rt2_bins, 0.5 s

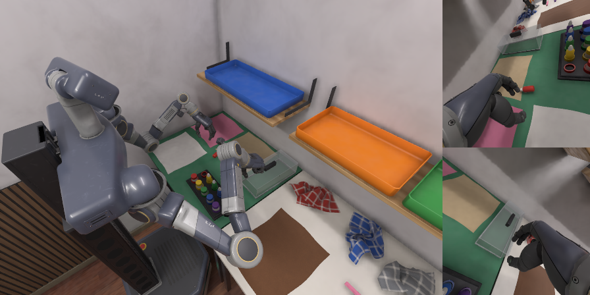R 490 -180 173, 0 0 -100, 100 0 0, 33, tips 15 23 125, 23 71 125, 6 71 125, -10 40 66, -21 39 60. L 489 206 110, -12 -8 -99, -63 78 1, 46, tips 15 -16 124, 24 -77 125, 6 -77 125, -10 -40 66, -21 -39 60. Base. Camera 80 -634 915, 37 62 -69, 82 -56 -6

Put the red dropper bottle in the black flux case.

0 128 128 128 128 128 128 166 128 128 128 128 128 128 128 128 128 128 128 128 128 128 128 135 107 111 111 152 91 132 128 128 128 128 128 128 128 128 128 128 128 128 128 128 128 128 128 128
